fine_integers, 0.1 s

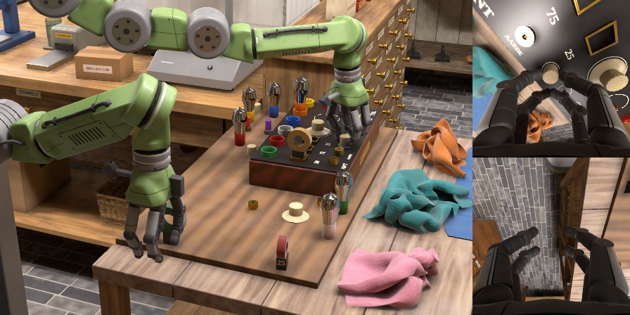R 503 -179 152, 0 0 -100, 0 100 0, 40, tips 18 -28 146, 18 28 146, -18 28 146, -18 -28 146. L 663 491 104, 7 10 -99, -87 49 -1, 16, tips 19 15 145, 18 -17 146, -18 -6 146, -18 4 146. Base. Camera 1037 -1121 821, -34 84 -43, 92 38 0
50293,-17902,15241,-4,-31398,21,3972,1842,-2783,14623,1842,2789,14646,-1842,2819,14635,-1842,-2818,14635,66344,49087,10429,-15280,26163,857,1581,1875,1461,14518,1842,-1720,14571,-1843,-565,14560,-1842,381,14599,0,0,0

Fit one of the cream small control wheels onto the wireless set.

50281,-17917,15217,-2,-31407,3,4010,1842,-2807,14628,1842,2824,14653,-1842,2847,14652,-1842,-2847,14653,66390,49087,10614,-15282,26166,849,1608,1865,1506,14489,1842,-1820,14571,-1842,-665,14560,-1842,481,14599,-5,-1,1
